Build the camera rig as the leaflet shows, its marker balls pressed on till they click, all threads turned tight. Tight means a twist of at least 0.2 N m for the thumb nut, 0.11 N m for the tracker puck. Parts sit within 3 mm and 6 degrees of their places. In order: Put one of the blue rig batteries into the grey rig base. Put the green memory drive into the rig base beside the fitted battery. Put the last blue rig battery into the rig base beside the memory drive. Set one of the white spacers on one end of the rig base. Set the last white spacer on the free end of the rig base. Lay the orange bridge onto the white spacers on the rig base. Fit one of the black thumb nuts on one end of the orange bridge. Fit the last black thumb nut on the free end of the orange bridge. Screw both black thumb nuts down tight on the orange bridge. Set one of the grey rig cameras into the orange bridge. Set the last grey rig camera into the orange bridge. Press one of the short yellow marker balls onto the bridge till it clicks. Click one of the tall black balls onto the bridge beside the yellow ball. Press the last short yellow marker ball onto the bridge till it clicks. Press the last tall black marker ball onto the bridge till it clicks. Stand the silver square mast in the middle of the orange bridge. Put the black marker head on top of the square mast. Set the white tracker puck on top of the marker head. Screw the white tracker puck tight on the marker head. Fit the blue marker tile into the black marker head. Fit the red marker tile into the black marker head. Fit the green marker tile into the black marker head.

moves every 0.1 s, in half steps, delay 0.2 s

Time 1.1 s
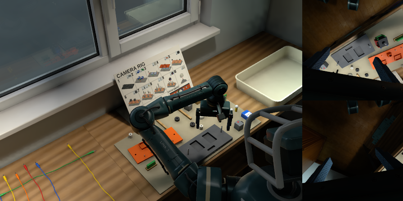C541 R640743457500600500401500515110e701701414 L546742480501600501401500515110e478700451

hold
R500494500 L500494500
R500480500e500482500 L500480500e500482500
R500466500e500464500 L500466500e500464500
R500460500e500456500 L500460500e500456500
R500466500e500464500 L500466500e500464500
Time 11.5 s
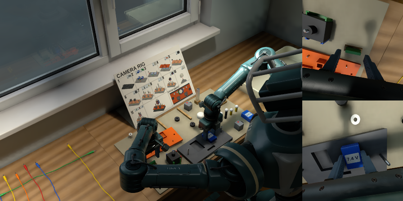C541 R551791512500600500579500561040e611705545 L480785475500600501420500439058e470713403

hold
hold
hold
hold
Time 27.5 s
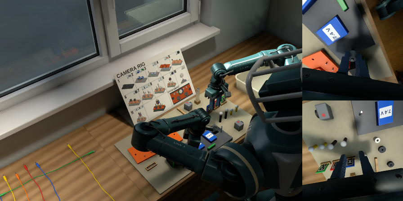C541 R561773544500600501420500439032e635706550 L522786488478598504486501401016e480708441

L500510500
L500510500
L500510500
L500510500
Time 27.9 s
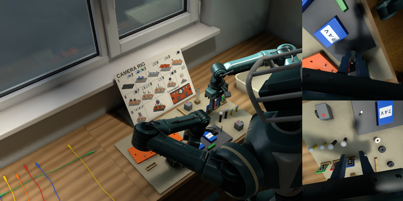C541 R561773544500600501420500439032e635706550 L522788488479598503486500401016e480710442

L502508500
hold
hold
hold
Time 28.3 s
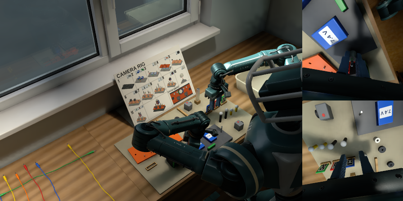C541 R561773544500600501420500439032e635706550 L522790488478598504486501401016e480710442

L500500500
hold
hold
hold
L500500500500500500514
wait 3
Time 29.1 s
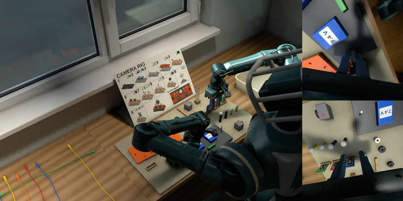C541 R561773544500600501420500439032e635706550 L522790488478598504486501401026e480710442

R496502497 L500494500
R488508491 L500482500
R472516480 L498466500500498500500
R452528464 L491450502500496498500
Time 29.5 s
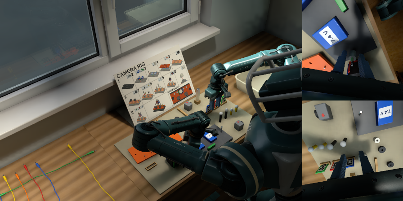C541 R560773543500600501420500439032e634706550 L522788488479598504486501401030e480710442

R438540453 L474448509503486495500
R436546452 L444464523505470487500
R447546458 L415482534506454481506
R468540475 L400498539507442477500e478514447
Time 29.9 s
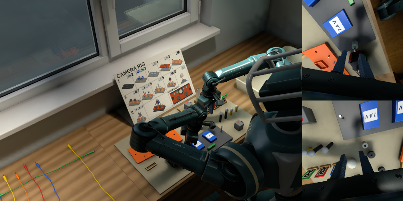C541 R548781534500600501420500439032e620710548 L516778490483598504498503400030e477706435

R488528491 L398508540505440476500e485514462
L404514539503446478500
L422518533501458484500
L454524517500478492500
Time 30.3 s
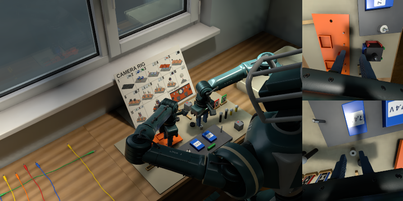C541 R544787531500600501420500439032e615714547 L494779498499600503540503409036e473710427

L480524506500492498500
R500500500 L495514503502498500500
hold
L500500500500500500500
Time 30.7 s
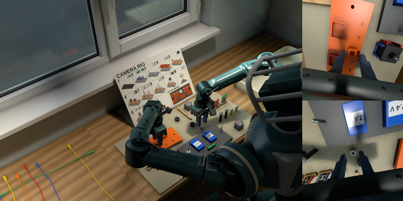C541 R544787531500600501420500439032e615714547 L487783501503600504550502413036e473713427

hold
R500502500
R500510500 L502500500
R500518498
R500528498
R498532500
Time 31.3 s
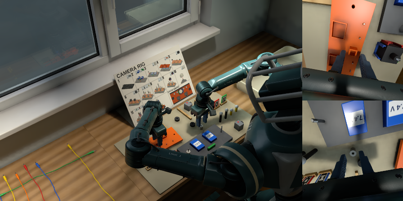C541 R544789531500600500420500439032e615715547 L488783501503600504550502414036e473713427

R498524500
R500512500
hold
hold
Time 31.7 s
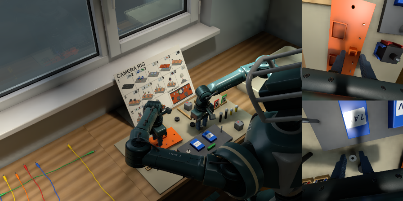C541 R544794530500600500420500439032e614717547 L488783501503600504550502413036e473713427

R500500500500500500477
hold
hold
hold
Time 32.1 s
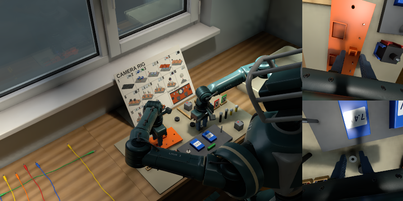C541 R544794531500600500420500439023e614718547 L488783501503600504550502413036e473713427

hold
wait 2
R502490500
R507476497
R525456487e527470508
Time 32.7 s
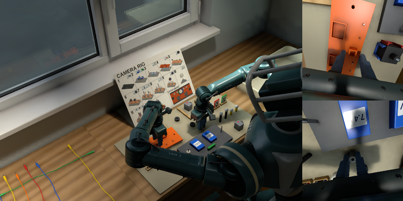C541 R544794531500600500420500439016e614717547 L488783501503600504550502413036e473713427

R548440475e547458512
R566434467e563456513
R578438461498500500500e569462510
R573454464e564470507
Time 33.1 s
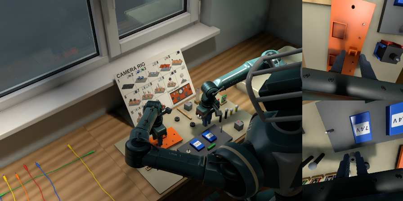C541 R555780525499600501420500439016e623709549 L488783501503600504550502413036e473713427

R559472471e548482504 L500498500
R539494481e526494501
R516514491
R505516497
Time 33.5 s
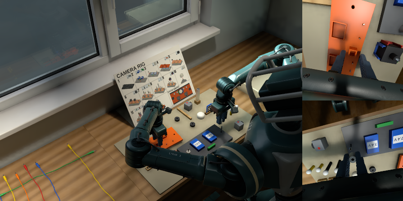C541 R566776519500600500420500439016e634705550 L488783501503600504550502413036e473713427

hold
hold
hold
R500504500
R500508498
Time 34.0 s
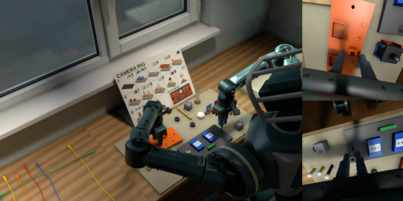C541 R567777519500600500420500439016e634706550 L488783501503600504550502413036e473713427

R500512498
R500512500
R500510500
R500510500
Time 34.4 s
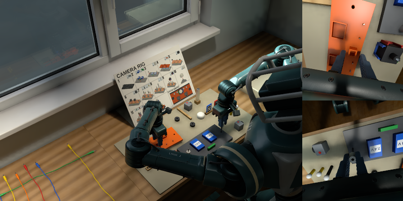C541 R567779519500600500420500439016e633707550 L488783501503600504550502413036e473713427

R500510500
R500510500
R500512500
R500512500502500500500
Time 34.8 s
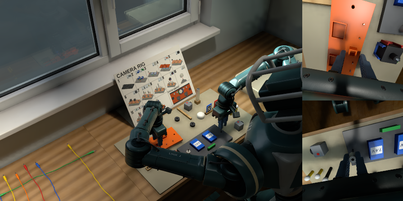C541 R567782519500600500420500439016e633708550 L488783501503600504550502413036e473713427

R500510500
R500510500
R500512500
R500512500
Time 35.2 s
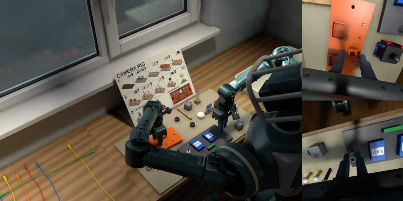C541 R567784519500600501421500439016e632710550 L488783501503600504550502413036e473713427

R500510500
R500510500
R500510500
R500510500
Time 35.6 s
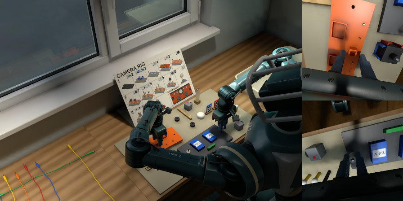C541 R567786519500600501420500439016e632711550 L488783501503600504550502413036e473713427

R500510500
R500512500
R500512500
R500510500
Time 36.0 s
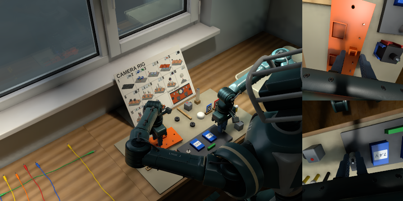C541 R567789519500600501420500439016e632712550 L488783501503600504550502413036e473713427

R500506500
hold
hold
R500500500
